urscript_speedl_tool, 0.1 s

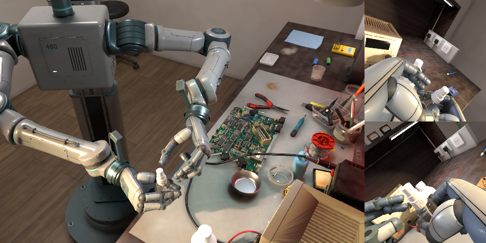R -15 588 438, 99 15 4, 4 -3 -100, 1, tips 15 36 120, 23 55 121, 6 48 120, -8 29 63, -18 30 56. L -21 538 470, -69 44 -57, -64 -2 77, 43, tips 15 -18 122, 24 -76 123, 6 -76 123, -9 -31 78, -18 -32 70. Camera 694, 0 65 76, 100 0 0

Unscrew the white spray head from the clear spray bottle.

speedl(in_tool([0.000, 0.000, 0.000, 0.00, 0.00, 0.00]), a=5) # right
rq_move(255) # right
set_thumb([0.000, 0.000, 0.000]) # right
set_index([0.000, 0.000, 0.000]) # right
set_middle([0.000, 0.000, 0.000]) # right
set_ring([0.000, 0.000, 0.000]) # right
set_little([0.000, 0.000, 0.000]) # right
speedl(in_tool([0.000, 0.000, 0.000, 0.00, 0.00, 0.00]), a=5) # left
rq_move(142) # left
set_thumb([0.001, -0.014, -0.002]) # left
set_index([0.000, 0.022, 0.000]) # left
set_middle([-0.002, 0.017, 0.000]) # left
set_ring([0.000, 0.000, 0.000]) # left
set_little([0.000, 0.000, 0.000]) # left
